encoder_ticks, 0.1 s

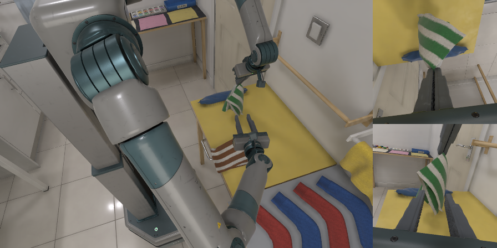R joints 14 45 -53 98 140 -30 -109, 479 -76 939, 27 95 -17, 96 -27 1, 40. L joints 94 0 -126 94 93 -86 1, 530 75 1015, 1 53 -85, -100 1 0, 2. Torso joints 907. Base. Camera 132 -585 1641, 12 63 -77, 95 -30 -9
2207,2555,1441,3158,3645,1702,805,40,3117,2048,615,3112,3102,1068,2056,2,907,0,0,2048

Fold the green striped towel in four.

2212,2562,1437,3172,3643,1710,815,40,3126,2022,602,3096,3123,1049,2054,4,900,0,0,2048
